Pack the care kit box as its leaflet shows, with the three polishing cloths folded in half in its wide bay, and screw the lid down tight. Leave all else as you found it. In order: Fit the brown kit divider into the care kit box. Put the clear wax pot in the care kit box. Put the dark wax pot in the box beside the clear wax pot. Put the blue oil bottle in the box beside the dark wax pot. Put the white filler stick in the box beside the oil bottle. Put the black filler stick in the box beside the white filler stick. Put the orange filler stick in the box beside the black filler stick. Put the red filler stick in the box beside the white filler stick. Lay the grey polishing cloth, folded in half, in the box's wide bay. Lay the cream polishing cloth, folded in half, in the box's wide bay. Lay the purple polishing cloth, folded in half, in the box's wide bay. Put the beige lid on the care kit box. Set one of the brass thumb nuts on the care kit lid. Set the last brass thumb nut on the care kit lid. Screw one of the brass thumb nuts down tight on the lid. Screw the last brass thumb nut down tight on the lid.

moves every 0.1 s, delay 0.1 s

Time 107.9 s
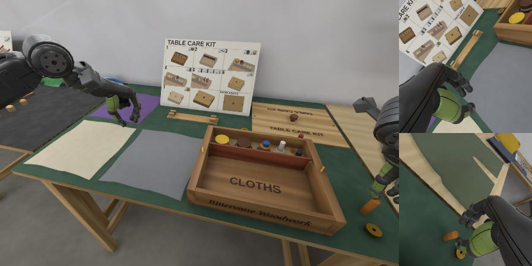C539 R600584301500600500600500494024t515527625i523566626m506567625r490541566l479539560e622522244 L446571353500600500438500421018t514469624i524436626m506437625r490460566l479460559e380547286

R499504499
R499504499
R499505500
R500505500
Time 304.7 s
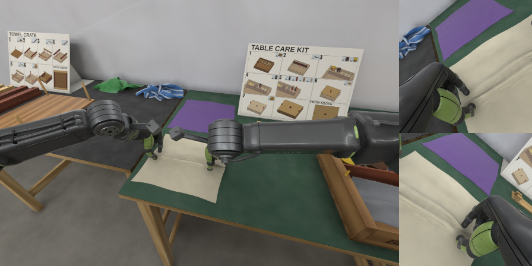C538 R507599340490599502518500598006t515531623i516561623m506544569r490540561l480539555e582540295 L464599351510599496471499404006t516469623i516440623m507456571r490460563l479461557e384558295

Rt501504500m500500497l500500498 Lm500500497r500500497l500500498
Rt500505499i500497500m500500497r500501497l500500498 L501503499t500496499i500503499m500500497r500500497l500500498
Rt500506499i500497500m500500497l500501498 Li500502500m500500497l500499498
R501504500t501506499i500497500 Lt500498500i500500501m500500497r500499497l500499498
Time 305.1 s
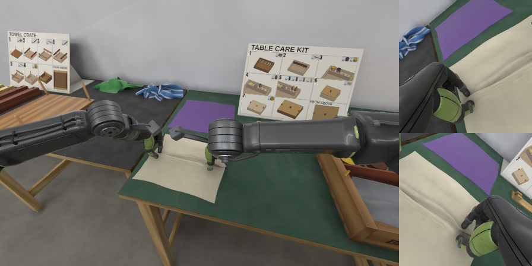C538 R507599340490599501518501598004t515532623i516558623m506544565r491541558l479539553e582540295 L464599351510599496471499404000t516465622i517443623m507456567r491460560l479460554e384558295

Rm500501498r499501499 Lt500500501i500498501m500500497
Rr499501499l500501499 L501504501t499501501i499497501m500500499r499498499l500499500
Rt500503500i499502501m500501500r499502499l500501500 Lm499500502r499499501l500500501
Rt500501500i499503501m500500502r500501501l500501501 Lt500502501i499497501m499500504r499500503l500500502
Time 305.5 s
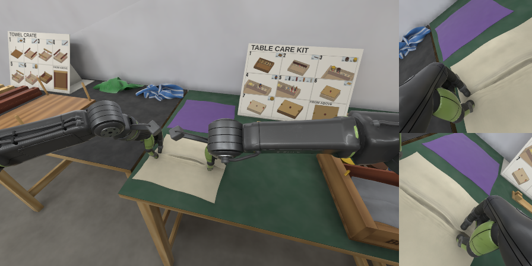C538 R507599339490599501518501598002t515533623i517556623m506544563r490542557l479540552e582540295 L464599352510599496471499404001t516465623i516442624m507456564r490459558l479459552e384558296

Ri499504501m500500504r500500502l500500502 Lm500500504r500501503l500501503
Rt500500501m500499505r500499504l501499503 Lt500503501i500497501m500500504r500501503
Rt500499501m500499504r500499504l501499503 Lm500500503r500500503l501501503
Ri499502501m500500504l501499503 Li499497501m500500503
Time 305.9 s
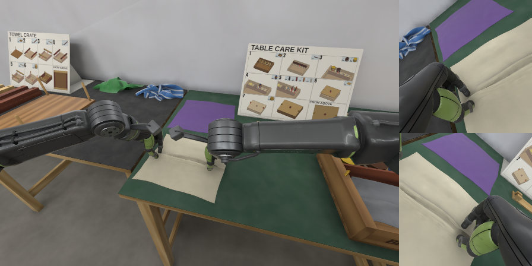C538 R507599340490599501518501598004t515532624i516560624m506544567r490542560l479540554e582540295 L464599352510599496471499404002t516465623i516442624m507456569r490459561l478460555e384558296

Ri500501501m500500503r500499503 Lr500500502
R502504501t501505499i501495499l500500502 L500504499t500497500i500503500
R502503501t502515495i503486495m499500500r500499500l500501500 L500503499t501487496i502511496m500500499r500500499l500500499
R502503502t503525490i504477490m500500497r500500497l500501498 Lt502478491i504521491m500500497r500500497l500500498
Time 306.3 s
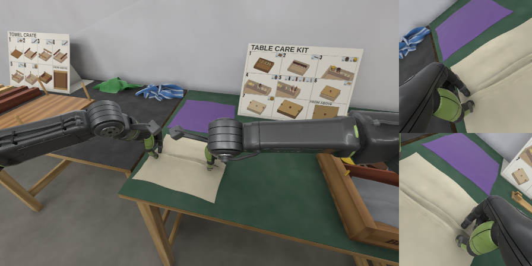C538 R507599340490599501518501598004t515532624i516559624m506543570r490541563l479540557e582540295 L464599351510599496471500404001t515465623i516442624m507456571r490459563l479461557e384558295

R502502503t503526489i504479490 L500502499t503475490i504522490
R501501502t502520492m500500497l500501498 Lm500500497r500500497l501499498
R501501502m500500497r500501497l500501498 Lm500500497r500499497l501499498
Rm500500497l500501498 L501502500t502476490m500500497l501499498
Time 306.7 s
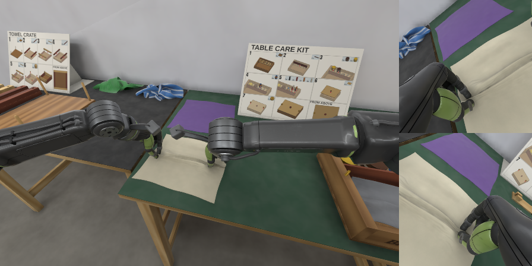C538 R508599341490599501518501598000t515539622i517554623m506544567r490541560l478541554e582540295 L464599351510599496471499404000t516463623i517448623m507456568r490459560l479460555e384558295

Rt503521491i504480491m500500497r500501497l500501498 L501502500t502475489i503518491m500500497r500499497l500499498
Rm500501498l500500498 Lm500500497l500500498
R501503500m500501498r500501498 L500501500r500499498l500499498
R502503500t503522490i504479490 Li503519491m500499498
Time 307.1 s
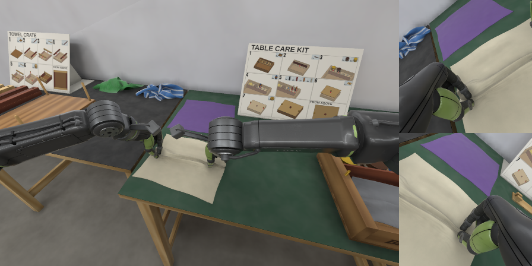C538 R508599341490599501518501598000t515539622i517553623m506544564r490542557l478542552e582540295 L464599351510599496471499404000t516462623i518449623m507456564r490458557l479459552e384558295

R502502500r500501499 Lr500499499l500499499
L501502501
Lt503475489
Rt503523490 L500502500499500501500t503474489i504519490
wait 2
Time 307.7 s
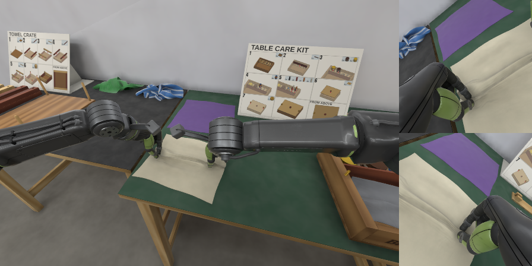C538 R508599341490599501518501598000t516539622i517553623m506545563r490543556l478541551e582540295 L464599351510599496471499404000t516463623i517449623m507455563r490457556l478458551e384558295

hold
R501501500 L501500500
R501499500 L501499500
R501497500 L501497501
R501495500 L501494500
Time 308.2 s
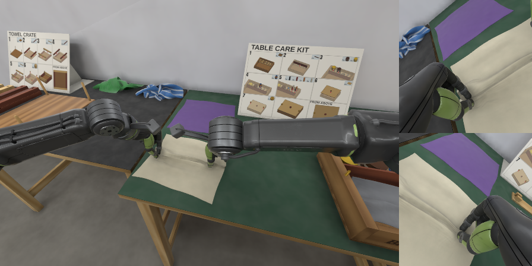C539 R508599341490599501518501598000t516539623i517553623m506545563r490543556l478541551e582540295 L464599351510599495471498404000t516462623i517449623m507455563r490457556l478458551e384558295

R501492499 L501492499i504520490
R501490498 L501490499t503475489
R501490498 L501489499
R501490499 L501489499
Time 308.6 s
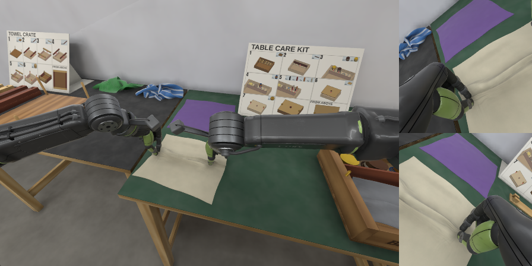C539 R508596341490599501518501598000t516539623i517553623m506545563r490543556l478541551e582538294 L464595350510599495471498404000t515461623i517448623m507455563r490457556l478458551e384557295

R500491500 L500490499t503475489i504522489
R500491500 L500491499
R501492499 L500492499
R501493498 L501493499
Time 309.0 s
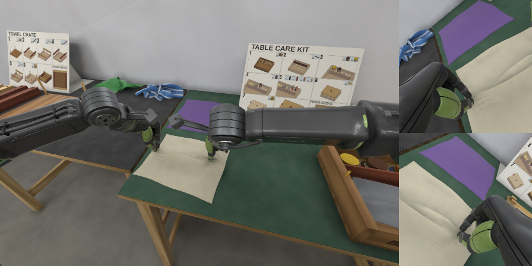C539 R508592341490599501518501598000t516539623i517553624m506545563r490543556l478541551e582536293 L463592350510599495471498404000t516460623i517448624m507455563r490457556l478458551e384556295

hold
L501498499t503475488
hold
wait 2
R501495499 L501495499
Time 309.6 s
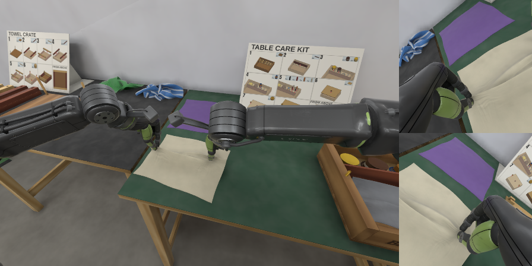C539 R508591341490599501518501598000t516539623i517553624m506545563r490543556l478541551e582536293 L464591350510599495471498404000t516460623i517448624m507455563r490457556l478458551e385556296

R501491499 L501491499
R501486499 L500486498
R501482498 L500482498501500500500
R500478498 L500478498
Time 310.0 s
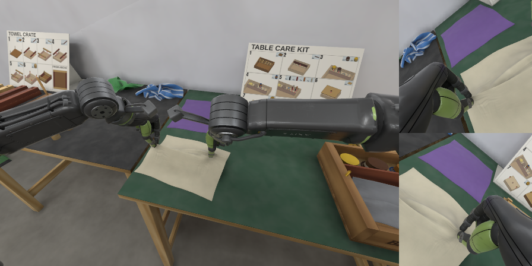C539 R508587340490599501518501598000t516539623i517553624m506545563r490543556l478541551e582534293 L463586350510599495471498404000t516460623i517448624m507455563r490457556l478458551e385555296

R500476498 L501476498
R501475498 L501475499
R501474498 L501474499
R500475498 L500475497500499500500
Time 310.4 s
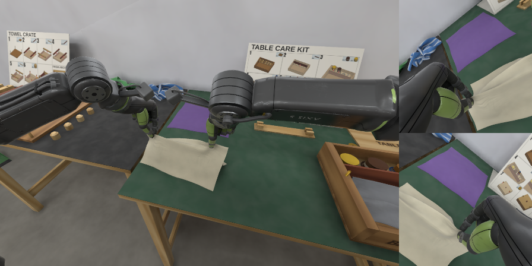C539 R508576340490599501518501598000t516539623i517553624m506545563r490543556l478541551e582529291 L463576350510599496471499404000t516460623i517448624m507455563r490457556l478458551e386552297

R500475497501500500500 L500475496
R499476494 L499476495
R499476492 L499476492i504523488
R499476489 L499476490
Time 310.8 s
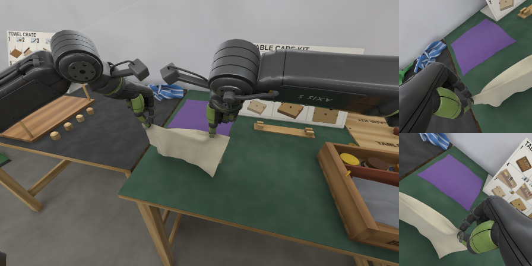C539 R507566338490599502518500598000t516539623i517553624m506545563r490543556l478541551e582524289 L463566348510599496472499404000t516460623i517448624m507455563r490457556l478458551e387549299

R498478487 L499478488
R498479486 L498479486e498490496
R497480485 L497480485
R497480484 L497480484
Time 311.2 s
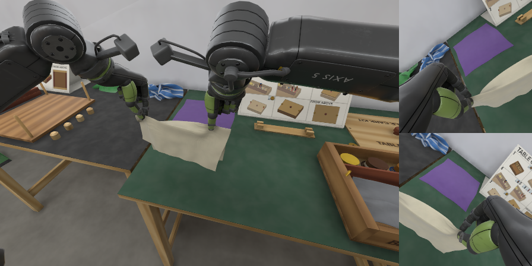C539 R506556333490599502518500598000t516539623i517553624m506545563r490543556l478541551e581518287 L462556343510599496472499404000t515460623i517448624m507455563r490457556l478458551e388545298

R497480484 L497480484
R497481484 L498481485
R498482485 L498482486
R498485488 L498485488
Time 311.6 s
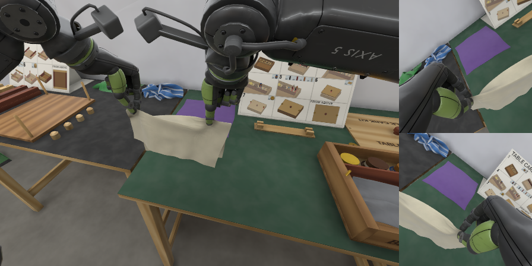C539 R504548327490599502518500598000t516539623i517553624m506545563r490543556l478541551e580513284 L460548337510599496472499404000t515460623i517448624m507455563r490457556l478458551e387541298

R499488490 L498487490
R499491493 L499490493
R500494495 L500493495
R500496497i504479489
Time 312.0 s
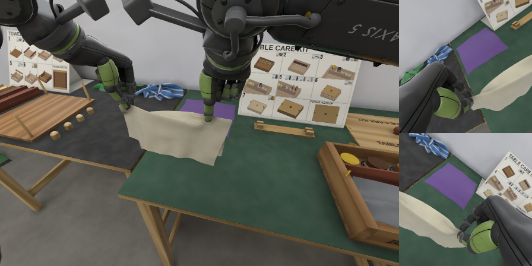C539 R504544323490599502518500598000t516539623i517553624m506545563r490543556l478541551e579510283 L459544333510599496472499404000t515460623i517448624m507455563r490457556l478458551e388539297

hold
R501499499
L501499499
hold
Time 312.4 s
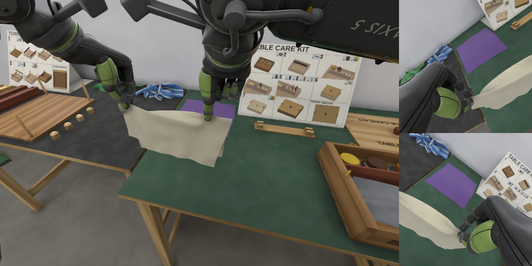C539 R504543323490599502518500598000t515539623i517553623m506545563r490543556l478541551e579510283 L459543333510599496471499404000t515460623i517448624m507455563r490457556l478458551e388539297

hold
hold
hold
L501499499501500500500
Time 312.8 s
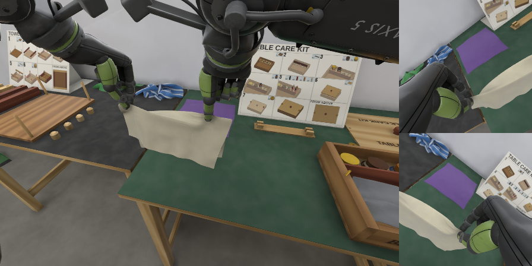C539 R504543323490599502518500598000t515539623i517553623m506545563r490543556l478541551e579510283 L459543333510599496471499404000t515460623i517448624m507455563r490457556l478458551e388539297

hold
hold
hold
hold
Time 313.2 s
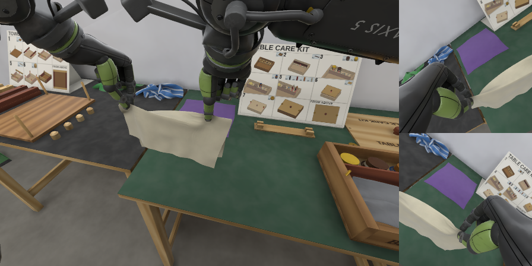C539 R504543323490599502518500598000t515539623i517553623m506545563r490543556l478541551e579510283 L459543333510599497471500404000t515460623i517448624m507455563r490457556l478458551e388539297

hold
hold
hold
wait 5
B500499500
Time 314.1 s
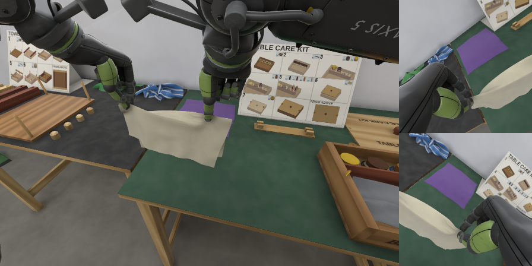C539 R504543323490599502518500598000t515539623i517553623m506545563r490543556l478541551e579510283 L459543333510599497471500404000t515460623i517448624m507455563r490457556l478458551e388539297

B500494500
B500485500
L503498498500500501500 B500474500
R505499498500501501500 B499463499
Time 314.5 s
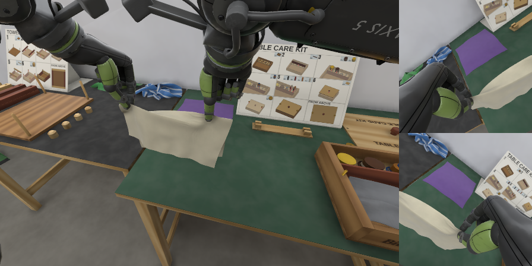C539 R508546321490600502517500599000t515539623i517553623m506545563r490543556l478541551e583512282 L464546331510599497473500404000t515460623i517448624m507455563r490457556l478458551e392541295

B499454499
B500447499
B500441500
B499437500
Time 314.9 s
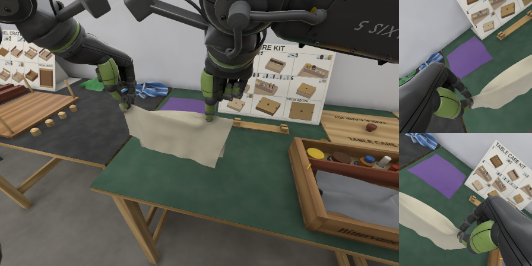C540 R510547319490599502520500598000t515539623i517553623m506545563r490543556l478541551e582514279 L466547330510599496471499404000t515460623i517448624m507455563r490457556l478458551e391542296

B499435499
R500498498 B499434499
B499436499
B499440499
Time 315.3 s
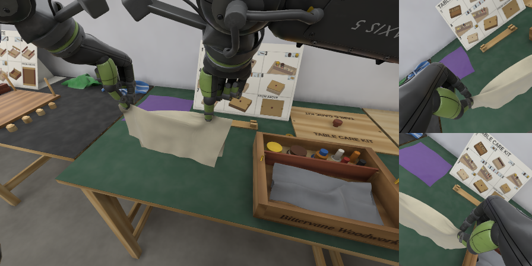C538 R509545322490599502519500598000t515539623i517553623m506545563r490543556l478541551e580512282 L464545332510599496472499404000t515460623i517448624m507455563r490457556l478458551e389540297

B500445499
B500452500
B499460500
B499469499
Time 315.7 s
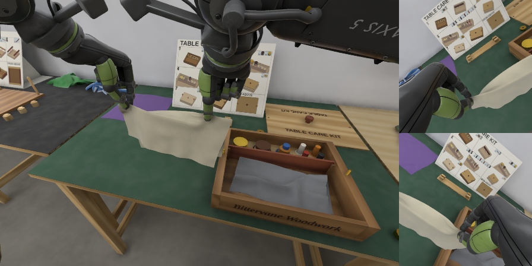C539 R505544321489599502518500598000t515539623i517553623m506545563r490543556l478541551e578510283 L461544332509600497472499404000t515460623i517448624m507455563r490457556l478458551e387539296

B500480499
B500490500
hold
hold
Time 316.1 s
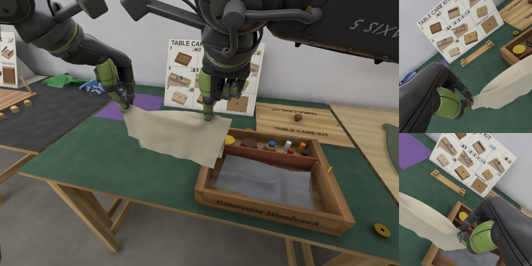C539 R503548322489599502519500598000t515539623i517553623m506545563r490543556l478541551e577515282 L459548332509600496471499404000t515460623i517448624m507455563r490457556l478458551e386544297

hold
hold
hold
hold
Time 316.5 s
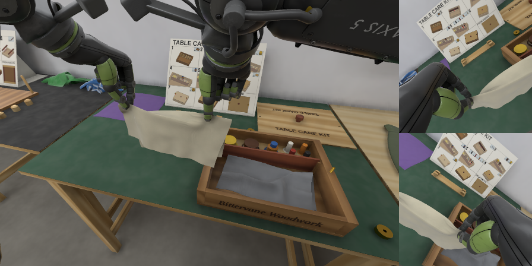C539 R504546321490599502519500598000t515539623i517553623m506545563r490543556l478541551e579513281 L460546332510599496471499404000t515460623i517448624m507455563r490457556l478458551e389542296

hold
hold
R503499498 L503499498
R507499497 L507499497
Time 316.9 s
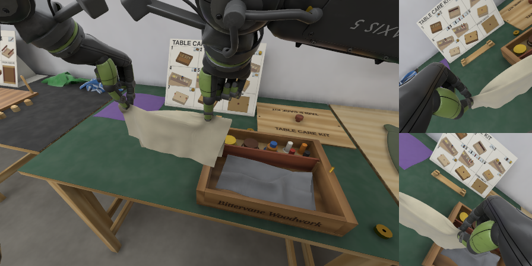C539 R503548322490599502519500598000t515539623i517553623m506545563r490543556l478541551e578515281 L459548332510599496471499404000t515460623i517448624m507455563r490457556l478458551e387544297

R511499496500499500500 L512499496500501501500
R515499495 L516499494
R519499493500498499500 L519499493501502500500
R521499492500498499500 L521499492501502500500
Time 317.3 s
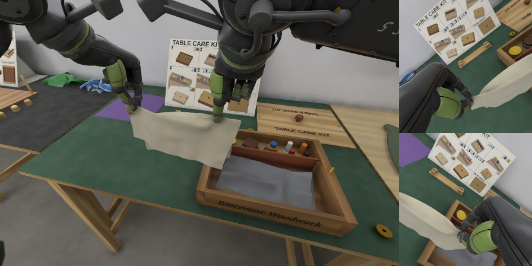C539 R509548320490599502518500598000t515539623i517553623m506545563r490543556l478541551e582516280 L464548331509600496470499405000t515460623i517448624m507455563r490457556l478458551e390542299

R522499492500498499500 L523498492
R523500492500498499500 L524498492500502501500
R523500492499498500500 L523499492
R523499492499498500500 L523499492500502500500
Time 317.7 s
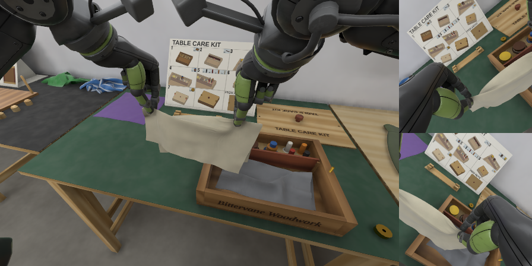C539 R518548317491600501515500599000t515539623i517553623m506545563r490543556l478541551e591518276 L474548328508600497467499405000t515460623i517448624m507455563r490457556l478458551e396539304

R522499492500498499500 L523499491501502500500
R523499492500498499500 L523499491501502501500
R523499492500498499500 L523499492
R523499492500498499500 L524499492500502500500e518489507
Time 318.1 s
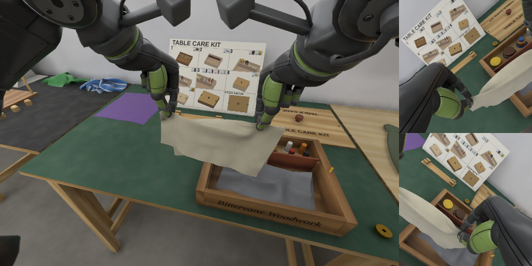C539 R528548314492600501512500599000t515539623i517553623m506545563r490543556l478541551e600521272 L484548324507600497465500406000t515460623i517448624m507455563r490457556l478458551e404536309

R522499492 L523499492500502500500
R522499492500498499500 L522499491500502501500
R522499493500498499500 L522500491
R522499493500498499500 L523499492501501500500
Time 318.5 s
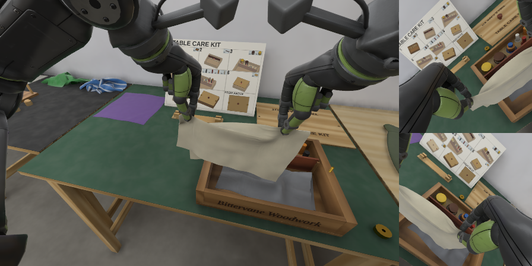C539 R538548311493600501509500600000t515539623i517553623m506545563r490543556l478541551e608524266 L494548321505600497462499407000t515460623i517448624m507455563r490457556l478458551e413532312

R522499492500498499500 L523499492501502500500
R521499492500498500500 L522499492501502500500
R521499492500498500500 L522499492500502500500
R521499492500498499500 L522499492500502500500
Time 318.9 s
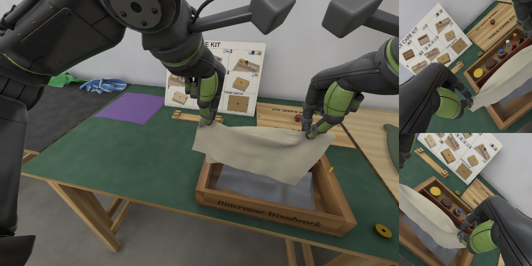C539 R547548308494600501506500600000t515539623i517553623m506545563r490543556l478541551e615529259 L504548318505600498460500408000t515460623i517448624m507455563r490457556l478458551e422528315

R520499493 L520499493
R517499494499499499500e511506484 L517499493501501501500
R514499495499498499500e508504486 L514499494
R511499495 L511499495500501500500
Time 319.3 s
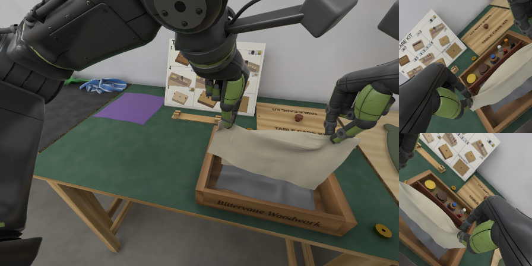C539 R556548305495600500504500600000t515539623i517553623m506545563r490543556l478541551e620532252 L512548315504600498458500409000t515460623i517448624m507455563r490457556l478458551e431526316

R507499496 L508499497
R504499498 L504499498500501500500
R501499499 L501499499
hold
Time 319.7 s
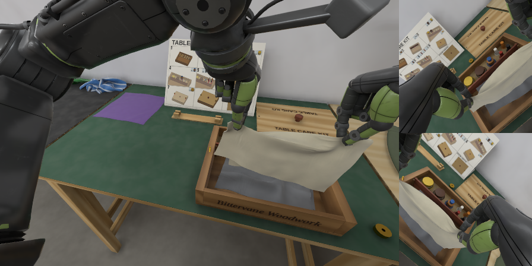C539 R560543305495600500502500600000t515539623i517553623m506545563r490543556l478541551e624529250 L517543315503600498458500409000t515460623i517448624m507455563r490457556l478458551e436520316

hold
hold
L499500499
hold
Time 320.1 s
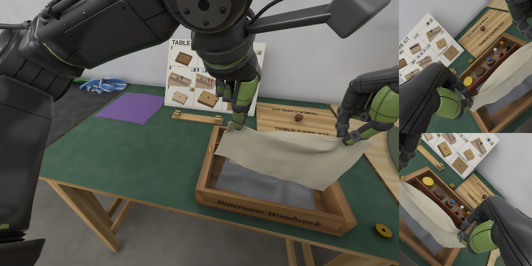C539 R560543305495600500502500600000t515539623i517553623m506545563r490543556l478541551e624529250 L517543315503600498458500409000t515460623i517448624m507455563r490457556l478458551e436520316

R497499500
hold
hold
hold
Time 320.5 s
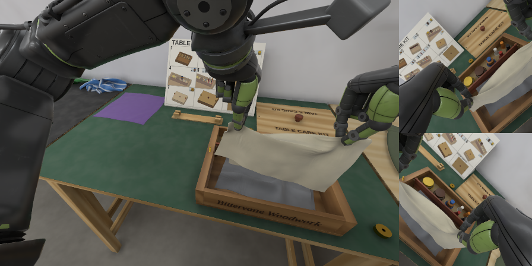C539 R560543305495600500502500600000t515539623i517553623m506545563r490543556l478541551e624528250 L517543315503600498458500409000t515460623i517448624m507455563r490457556l478458551e436520316

hold
hold
hold
hold
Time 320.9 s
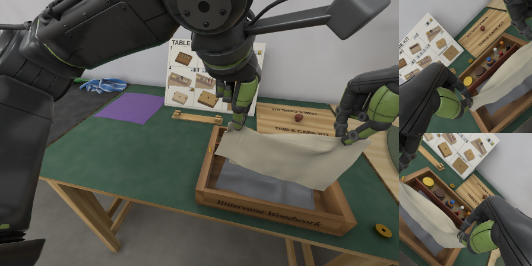C539 R560543305495600500502500600000t515539623i517553623m506545563r490543556l478541551e624528251 L517543315503600498458500409000t515460623i517448624m507455563r490457556l478458551e436520316

hold
hold
R498501499 L498501499
R498504499501499500500 L498503499
R497507499 L497507499
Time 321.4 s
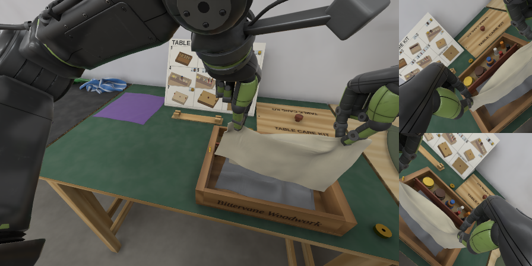C539 R560544305495600500502500600000t515539623i517553623m506545563r490543556l478541551e624529251 L517543315503600498458500409000t515460623i517448624m507455563r490457556l478458551e436520316

R497510499 L496510499
R497512499 L496513499
R496513499 L496514499500500499500
R496514498 L496513498
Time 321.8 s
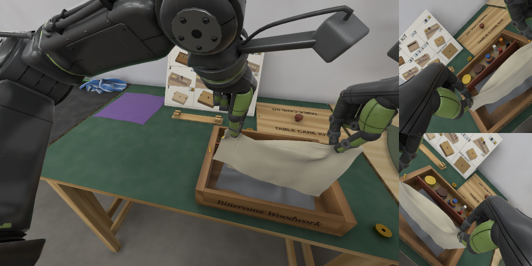C539 R559548305495600501501499600000t515539623i517553623m506545563r490543556l478541551e625531250 L516548315503600498458500409000t515460623i517448624m507455563r490457556l478458551e435522317

R496513498 L496513498
R497513496 L496513496
R497513494 L496513494e496502500
R497511492 L496512492
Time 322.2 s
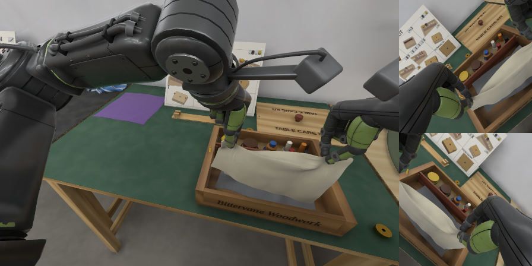C539 R558555304495600500501500600000t515539623i517553623m506545563r490543556l478541551e626533250 L515554314504600498458500409000t515460623i517448624m507455563r490457556l478458551e433526318

R497511490 L497510490
R497511490 L497511490
R497511490 L497511490
R498511492 L499512492
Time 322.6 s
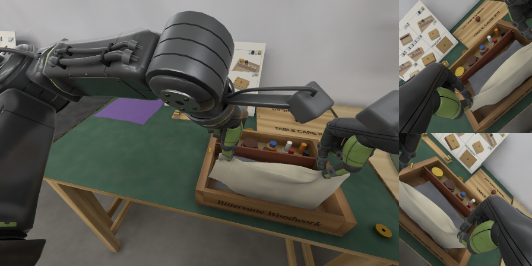C539 R557560301495600501501499600000t515539623i517553623m506545563r490543556l478541551e627535248 L514560310504600498458500409000t515460623i517448624m507455563r490457556l478458551e432527318

R500512494 L501513494
R502513497 L502513496
R503512498 L503512498
R503511498 L503511499
